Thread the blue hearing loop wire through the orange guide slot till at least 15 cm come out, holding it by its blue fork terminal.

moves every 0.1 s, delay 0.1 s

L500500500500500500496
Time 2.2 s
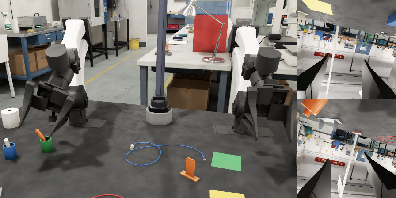C520 R424581410493540409591541510075 L572582396489535407599496486075

L496501503503500502500
L490503509508499504490
L480507517516498507500
L471512525524497510488
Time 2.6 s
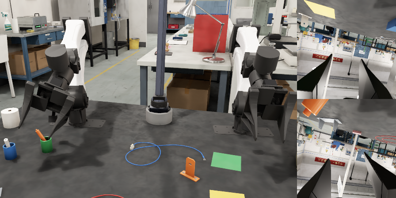C520 R424581410493540409591541510075 L569583398488541410599501487062

L464516532532498512500
L460518538538499512490
L459519539536498508500
L459521539529497502492
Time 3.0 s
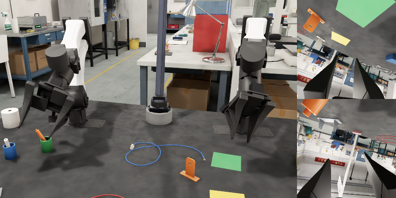C520 R424581410493540409591541510075 L555590412480574436598521494040

L463522536515495494500
L470521530500492485496
L477515522491492483500
L483509515488494485500
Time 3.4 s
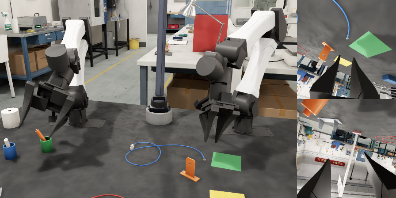C520 R424581410492540409591541510075 L541598425494584447599510504028

L489504509491496491500
L493501505
hold
hold
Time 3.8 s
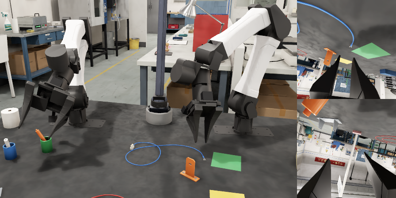C520 R424581410493540409591541510075 L537600428505579439600500508028

L503507496501500497495
L506515493503500496490
L508519493504500496500
L508519494503500496497
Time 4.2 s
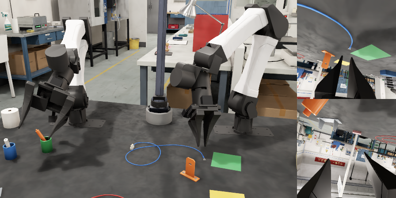C520 R424581410493540409591541510075 L538603426508580441600497508018

L505516496502500497500
L503514498
L501508500
hold
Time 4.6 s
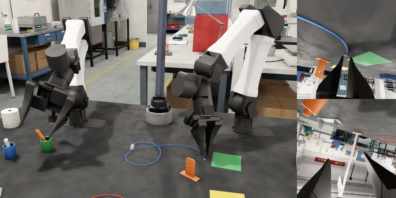C520 R424581410493540409591541510075 L540609425510581442599493508015

hold
L501502500
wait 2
L498501501501501500500
L497502501501502501500
L497503500501501501500
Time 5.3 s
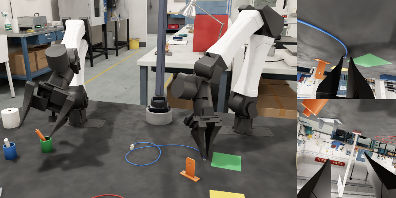C520 R424581410493540409591541510075 L540609425510582443599493508015

L498504500501501500500
L500504500
hold
hold
L500503501501500500485
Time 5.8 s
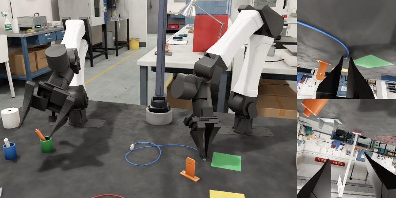C520 R424581410493540409591541510075 L539610425509582443600494506014

hold
hold
hold
L501500500
L500495499500500500500
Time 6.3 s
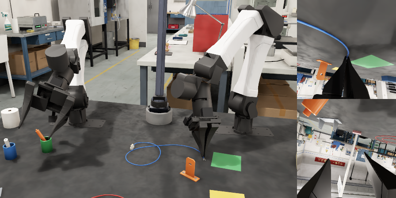C520 R424581410493540409591541510075 L539610425508582443600494506002

L499490499
L498487499
L498489498
hold
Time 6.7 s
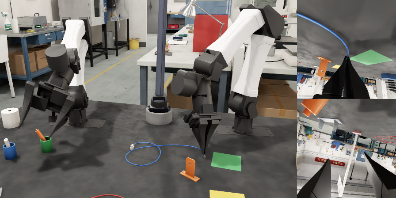C520 R424581410493540409591541510075 L539606425509582443600494506002

hold
L500498500
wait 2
R512501500502499493497 L498498496502507504500
R527503500503498484489 L496497491504515507500
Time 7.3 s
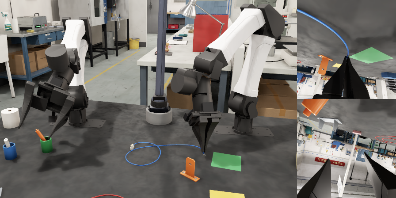C520 R424581410493540409591541510075 L539606425508582443600494506002

R544504499505498473500 L493493485505522511500
R557506498507498465491 L490491483506526512500
R568506498510498459500 L491491482506528513500
R575505499513499458490 L492493481505529513500
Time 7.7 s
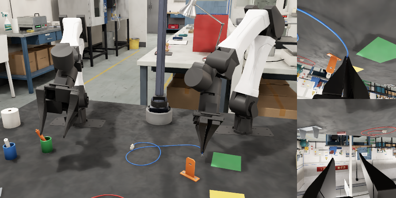C520 R439583409509545411599508514055 L536604420484585451598507481002

R578503498517500459500 L492493478501529514500
R578502498519500461491 L491494477497527514500
R576503498521500463500 L493498480493523512500
R572505499522500467494 L496501485493517510500
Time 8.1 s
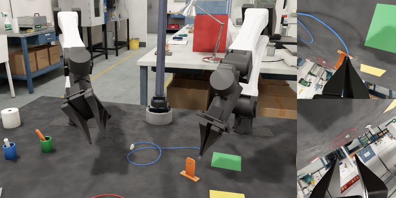C520 R473586409540551424584446508036 L533602412449580467578526442002

R567506499523500471500 L498502491495509506500
R561508500522500475493
R556511501522500477500
R553513502523500480497 L500501500500501500500
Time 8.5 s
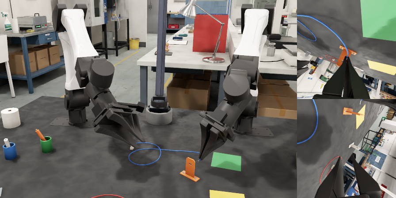C520 R496588408558552438560420489023 L532602409440574469569527433002

R544512502520500484500
R532509502515500488500 L500501500
R518505501508500493500
hold
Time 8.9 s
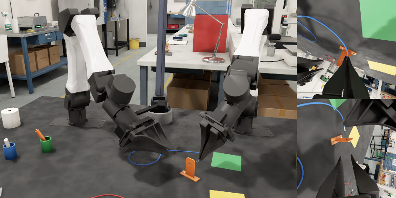C520 R513592409570552451540415466020 L532602409440574469568527432002

hold
hold
R505506497498499495497 L496500499499500501500
R508511494496498491496 L491500497
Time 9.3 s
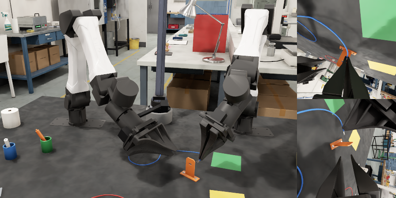C520 R514593409571552452538415464020 L532602409440574469568527432002

R510514494495497490500 L490500496498500502500
R509511494495497490500 L490499496498500502500
R506506496496498493500 L493499496
L496500497498500501500
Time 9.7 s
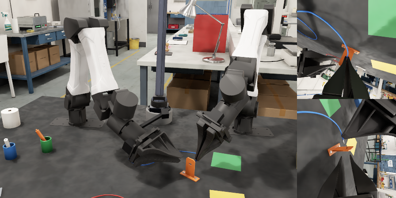C520 R518597406579537451527408472016 L528601408438572467568527431002

hold
hold
hold
L499500498499499500500
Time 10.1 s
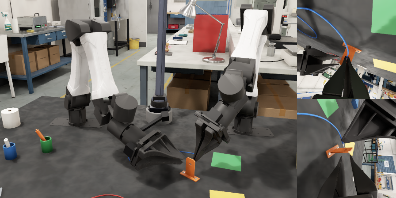C520 R519597406580536451526407474016 L528601407438571466567526431002

L499500496
L499500496499499500500
hold
hold
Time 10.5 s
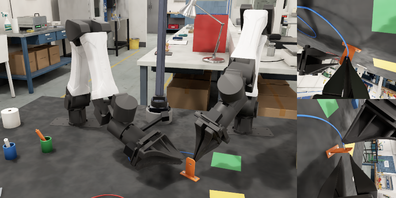C520 R519597406580536451526407474016 L527602406438571465568526431002

hold
L499500498499500500500
L499499497
L499499497
L498499497499500500500
L497499496498500501500
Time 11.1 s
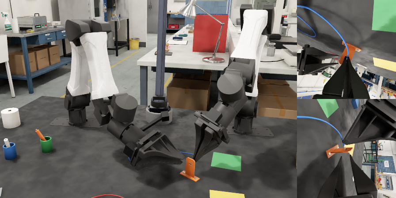C520 R519597406580536451526407474016 L527601406438570465568526431002

L497499495
hold
hold
hold
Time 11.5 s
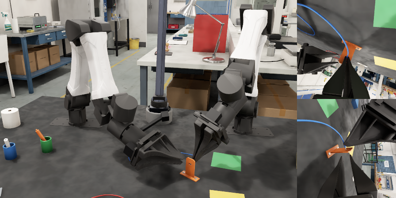C520 R519597406580536451526407474016 L527601404438569464568525431002

R503503497501499499497 L497501498499500500500
R507504493501498499500 L496502497
R510505492501497498500 L496501497499500501500
R509504493500497498500 L497500498
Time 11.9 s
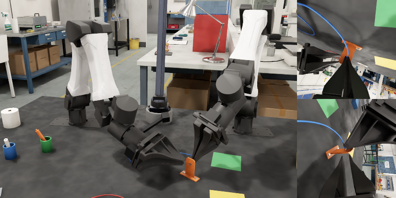C520 R520597405580536452525407473013 L526601404438569463568524431002

R506503494500497499500 L497500498
R504502496
R503501497
hold
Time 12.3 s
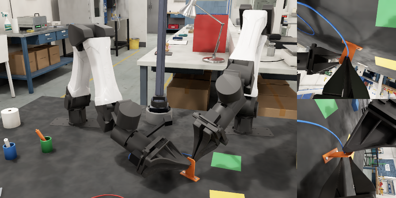C520 R523598403583534455525407474013 L526602404437569463568525431002

hold
hold
R501502501501499500500
R501502502501498499487
hold
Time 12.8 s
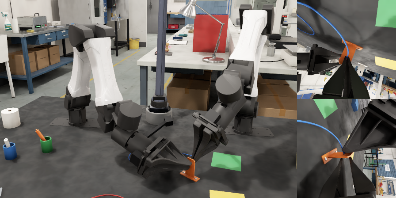C520 R523599403583534456525407474013 L526602404437569463568525431002

hold
hold
R501501500
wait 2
L499499498499500501513
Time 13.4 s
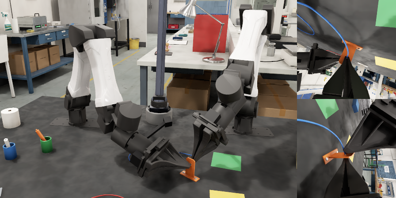C520 R523599403584534457525406476000 L526601404437569463568525431002

L501499499
L500499499
hold
hold
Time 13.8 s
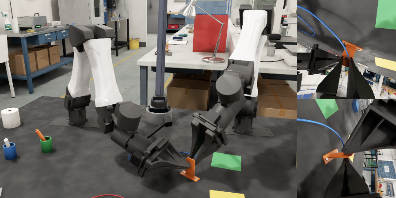C520 R523599403584534457525406475000 L526602404437569463568525431015

R500501499 L501488498498500501506
L503480498497500500513
R500502499 L509476495497499496500
R499503498 L517477492497497491508
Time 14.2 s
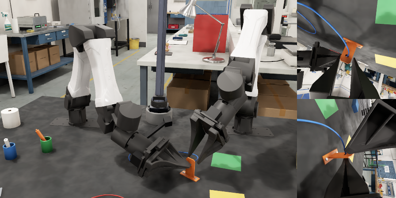C520 R523599403584533457525406475000 L527599404437568462568524431028

R497502496 L528476486498495484500
R494502494 L536475482498494479509
R492501492 L540473478498494476500
R493500492500500499500 L540473478498494476505
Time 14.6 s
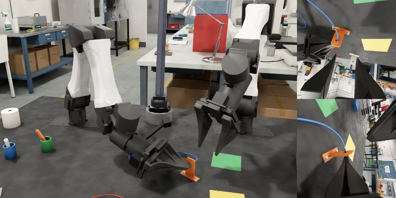C520 R522599402584533457524406475000 L536589399454578457575508434045

R496500494 L534478481498495480500
L526484487499496485500
R499501499 L515491493500498491500
hold
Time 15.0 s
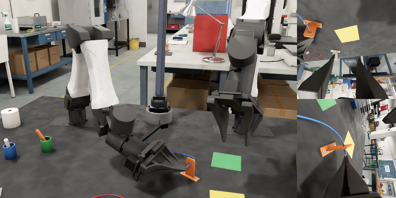C520 R520599400584533457523406475000 L550580392481586453579484440050

hold
L501499499
R499501499500501501500
R491500498503506505500
R480499496507513509500
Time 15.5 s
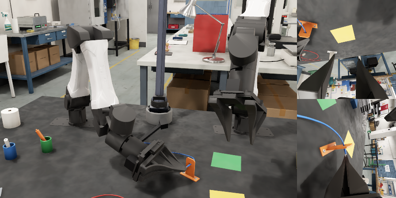C520 R520599399583534456524407474000 L551580391482586453578483440050

R471497496511519513500
R463499496513524515500
R456503499514524516500
R454507503513522515500
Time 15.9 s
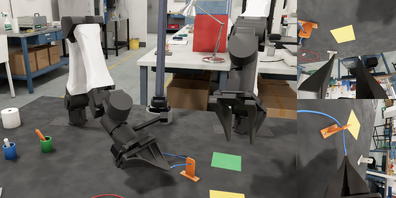C520 R506598397558557442530419450000 L551580391482586453578483440050

R455509507513520512500
R457509510512518510500
R459509512511515508500
R459509513510514508500
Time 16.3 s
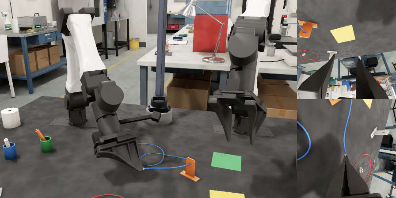C520 R489602401534574441527433431000 L551580391482586453578483440050

R460509514510514507500
R460510515509514507500
R465509513508512506500
R472508511507509505500
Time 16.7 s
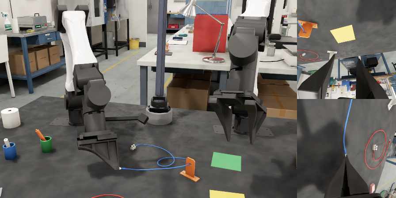C520 R476605405518582446520443421000 L551580391482586453578483440050

R483504506
R492502504502503501500
hold
hold
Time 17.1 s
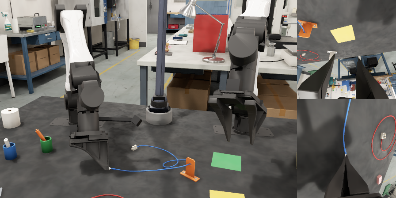C520 R470607407512585449517447417000 L551580391482586453578483440050

hold
hold
R498504500
R498506500500500501516
R499506500
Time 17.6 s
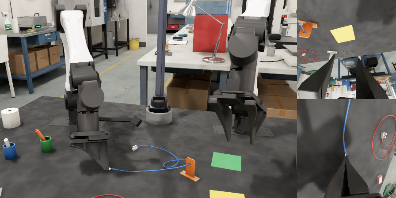C520 R470607407512585449517447417001 L551580391482586453578483440050

hold
hold
R498504501501501500506
R499500500
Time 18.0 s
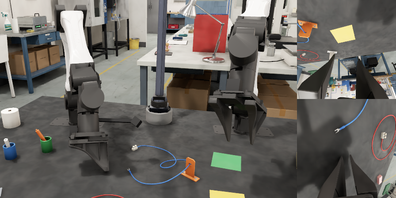C520 R470607406513584447516446418022 L551580391482586453578483440050

R499498502502500501500
R500488501
R500476502500499500515
R496462506
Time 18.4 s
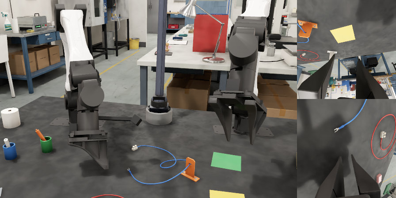C520 R470603407512585449517448416037 L551580391482586453578483440050

R493456514499499500508
R491461516
R492472514
R495485509
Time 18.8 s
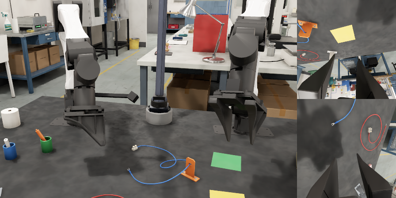C520 R467589412512585448517447417045 L551580391482586453578483440050

hold
hold
R501497499499500499500
hold
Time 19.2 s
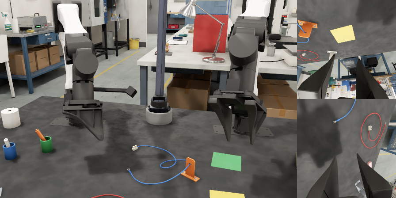C520 R466588414512585449517448417045 L551580391482586453578483440050

hold
hold
hold
hold
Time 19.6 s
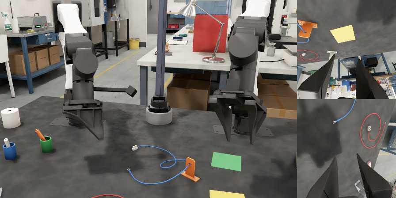C520 R467587413512585449517447417045 L551580391482586453578483440050

hold
hold
hold
hold
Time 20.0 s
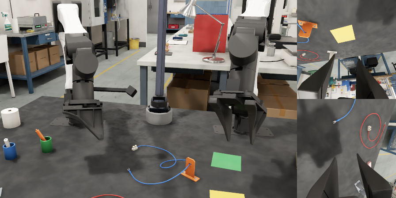C520 R467587413512585449517447417045 L551580391482586453578483440050

done
